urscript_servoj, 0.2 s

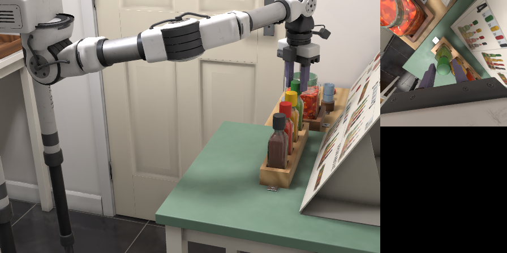R joints 12 102 -92 62 -78 94 -1, 846 221 171, 0 1 -100, 78 -62 0, 40. Torso joints 587. Base. Camera 892 -1272 712, -21 89 -41, 98 22 -3
servoj([0.2009, 1.7817, -1.6003, 1.0820, -1.3669, 1.6400, -0.0106])
rq_move(162)
set_torso([0.587])
set_base([0.000, 0.000, 0.0000])

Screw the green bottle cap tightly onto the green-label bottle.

servoj([0.2028, 1.7671, -1.5775, 1.0847, -1.3895, 1.6497, -0.5160])
